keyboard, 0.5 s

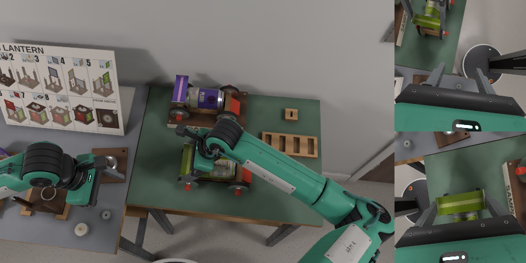R -64 939 342, -47 88 4, 12 1 99, 99. L -236 817 220, 48 88 -4, -9 1 -100, 66. Camera 1046, -4 91 42, 100 4 0

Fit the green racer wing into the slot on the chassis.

R> a4 r1 x10
